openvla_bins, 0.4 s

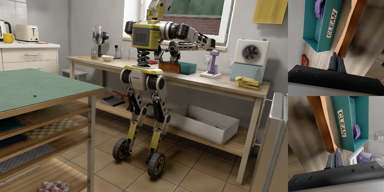R 292 -282 1910, 29 59 76, 45 -78 43, 2. L 162 -316 1987, 29 59 75, -40 79 -46, 2. Base. Camera 1121, 8 -96 -28

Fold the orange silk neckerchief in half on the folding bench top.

109 133 99 83 116 155 1 110 133 98 83 117 154 12 128 128 128
